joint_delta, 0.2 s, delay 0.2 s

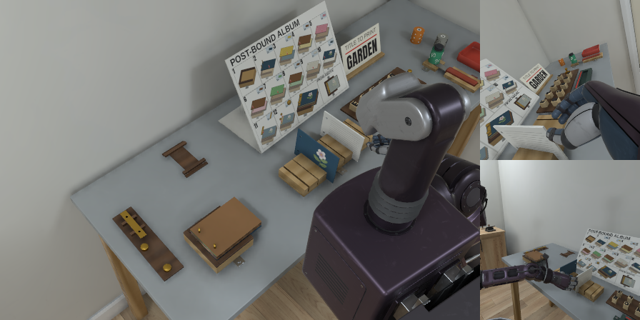R joints -24 21 20 106 -17 -24 123, 409 -415 915, 90 17 -40, 18 -98 0, 14, tips 13 26 104, 18 52 105, 4 53 105, -10 53 102, -23 55 92. Torso joints 770. Base. Camera -155 359 1895, 55 -34 -77, -53 -85 0

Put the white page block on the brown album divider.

R511498496493495496496499t500500500m501501500r500500500l500500500 B500500500
